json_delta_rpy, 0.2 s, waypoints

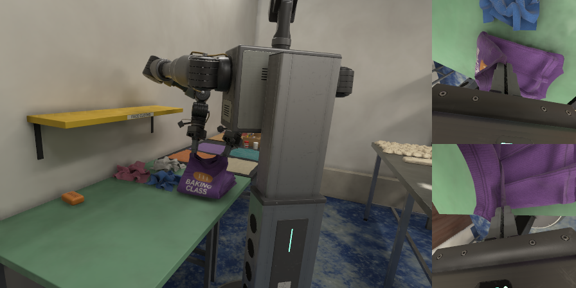R 233 127 148, -29 39 -87, 72 -51 -47, 3. L 320 251 149, -32 14 -94, 77 -54 -34, 2. Base. Camera -804 398 467, 95 -21 -23, -20 -98 6

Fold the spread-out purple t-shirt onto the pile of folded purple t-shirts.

{"right": {"position": {"x": 6.4, "y": -4.6, "z": -3.8}, "rotation": {"roll": 0.9, "pitch": 1.2, "yaw": 0.0}, "grip": 0.05}, "left": {"position": {"x": 6.5, "y": -4.7, "z": -3.8}, "rotation": {"roll": 1.2, "pitch": 1.6, "yaw": 0.0}, "grip": 0.04}}
